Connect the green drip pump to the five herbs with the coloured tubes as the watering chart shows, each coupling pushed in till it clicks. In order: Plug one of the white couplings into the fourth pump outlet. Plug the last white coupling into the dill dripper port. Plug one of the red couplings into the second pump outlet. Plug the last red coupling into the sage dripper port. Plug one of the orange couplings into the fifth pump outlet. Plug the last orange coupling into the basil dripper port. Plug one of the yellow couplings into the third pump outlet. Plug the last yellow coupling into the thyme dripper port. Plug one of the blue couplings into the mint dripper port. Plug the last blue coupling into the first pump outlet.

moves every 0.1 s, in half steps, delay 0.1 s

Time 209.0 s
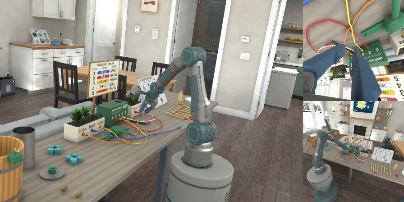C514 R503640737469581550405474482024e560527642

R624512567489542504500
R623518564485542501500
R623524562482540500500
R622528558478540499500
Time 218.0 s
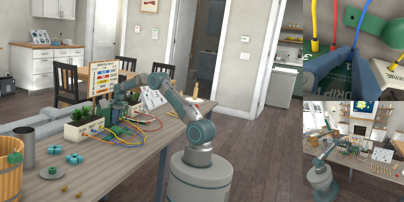C514 R451668742490599501456497410010e518571675

hold
hold
R501496496
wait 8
R501496496500500500514
hold
hold
hold
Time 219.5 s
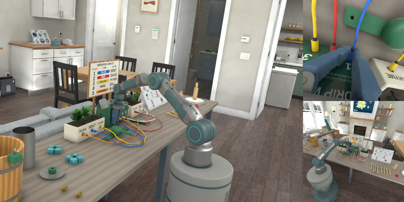C514 R451668741490599501456497410018e518571675

hold
hold
R507490495
R519472490502500500500
R533448481509500506500
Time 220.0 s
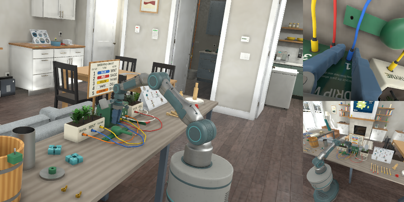C514 R452667741490599501456497410024e519568674

R551428472522500513500
R567414468534502522500
R574412463543502528500
R576416464544502530500
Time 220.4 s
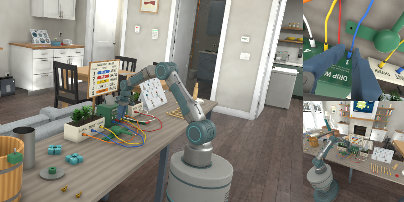C514 R463653736479596519455508411024e536543658

R576422464542500530500
R569430468535500526500
R555446473523502517500
R536468484512502509500
